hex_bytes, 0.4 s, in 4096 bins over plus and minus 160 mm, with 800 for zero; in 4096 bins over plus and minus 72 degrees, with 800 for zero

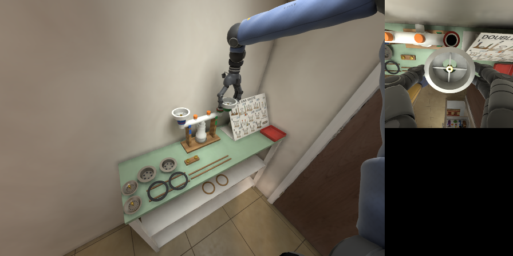R 227 373 742, 0 100 0, 88 0 47, 97, tips 0 -62 177, 15 58 178, -15 57 178. Base. Head -8 38. Camera 719, 0 62 78, 100 0 0

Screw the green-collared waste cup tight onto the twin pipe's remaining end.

90680780080880480074C800800800800800800800800800802801801800800
